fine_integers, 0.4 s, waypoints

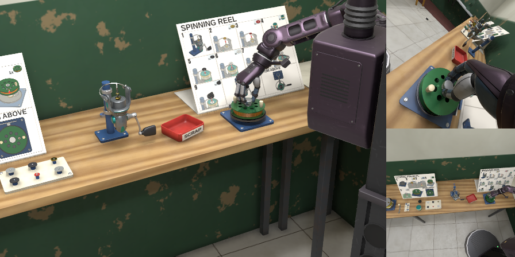R 507 -229 831, 0 0 -100, 38 93 0, 17, tips 13 24 105, 20 53 105, 6 54 106, -8 36 47, -18 35 43. Base. Camera -490 1082 1620, 60 -64 -48, -74 -68 -2
50684,-22859,83125,-6036,-30789,46,1715,1297,2367,10458,2008,5300,10536,552,5383,10555,-821,3569,4738,-1847,3543,4291,0,0,0

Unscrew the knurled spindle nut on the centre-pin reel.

50718,-22848,83127,4995,-30972,-105,197,1385,4589,9643,1810,4223,10137,421,4214,10059,-832,3493,4804,-1823,3551,4295,2,-1,0
